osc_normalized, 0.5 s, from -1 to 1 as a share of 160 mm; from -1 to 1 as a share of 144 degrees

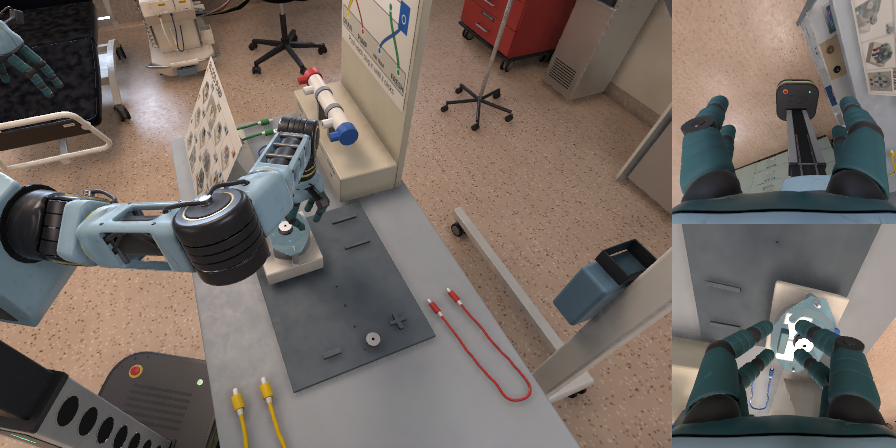R 325 -512 166, -1 2 -100, -69 73 2, 22, tips 18 -19 131, 19 19 132, -19 19 131, -19 -19 131. L 446 138 356, 0 0 -100, 0 -100 0, 112, tips 19 66 131, 19 -66 131, -19 -66 131, -19 66 131. Base. Camera -233 -677 848, 62 10 -78, 16 -99 0

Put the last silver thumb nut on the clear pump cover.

[-0.414, -0.338, -0.130, -0.001, -0.001, 0.241, 0.61, 0.000, 0.000, 0.000, 0.000, 0.000, 0.000, 0.000, 0.000, 0.000, 0.000, 0.000, 0.000, 0.000, 0.000, 0.000, 0.000, 0.000, 0.000, -1.00, 0.000, 0.000, 0.000, 0.000, 0.000, 0.000, 0.000, 0.000, 0.000, 0.000, 0.000, 0.000, 0.000, 0.000, 0.000]
